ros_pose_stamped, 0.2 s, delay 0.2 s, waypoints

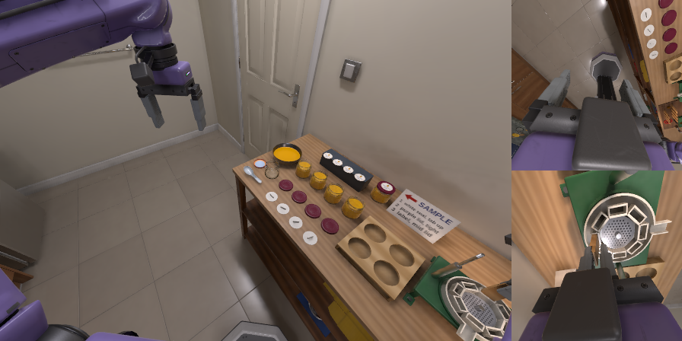R 322 -648 136, 0 -1 -100, -66 76 0, 16. L 493 228 482, 0 0 -100, 0 -100 0, 94. Base. Camera 130 10 709, 70 8 -71, 11 -99 0
right_pose: {position: {x: 0.3216, y: -0.6479, z: 0.1358}, orientation: {x: 0.350, y: -0.937, z: 0.003, w: 0.003}}
right_gripper: {position: 0.0157}
left_pose: {position: {x: 0.4934, y: 0.2283, z: 0.4820}, orientation: {x: 1.000, y: 0.000, z: 0.000, w: 0.000}}
left_gripper: {position: 0.0940}
base: {forward: 0.0000, left: 0.0000, turn_left: 0.000}

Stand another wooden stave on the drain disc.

right_pose: {position: {x: 0.3033, y: -0.6364, z: 0.1777}, orientation: {x: 0.350, y: -0.937, z: 0.000, w: 0.002}}
right_gripper: {position: 0.0217}
left_pose: {position: {x: 0.4938, y: 0.2276, z: 0.4821}, orientation: {x: 1.000, y: 0.000, z: 0.000, w: 0.000}}
